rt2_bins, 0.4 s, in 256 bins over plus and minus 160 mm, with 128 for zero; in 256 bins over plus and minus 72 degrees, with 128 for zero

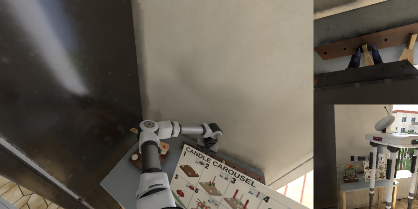R 729 -130 800, -1 0 -100, -19 -98 0, 32. Base. Camera 253 29 1485, 77 27 -58, 33 -94 0

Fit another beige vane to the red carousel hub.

0 128 128 126 128 128 128 255 128 128 128
